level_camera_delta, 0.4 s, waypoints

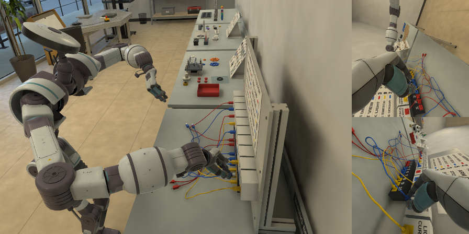R 161 793 881, 64 76 -5, 14 -6 99, 1, tips 21 43 153, 25 73 155, 9 56 79. L -110 691 1406, 62 77 -13, 13 6 99, 9, tips 22 -37 153, 23 -78 155, 8 -55 93. Base. Camera 1830, -3 50 86, 100 6 0

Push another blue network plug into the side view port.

R503499500503501505499t502510497i501490497m500500500 L500500500500500500501t500501501i500499500m500500500 B500500500
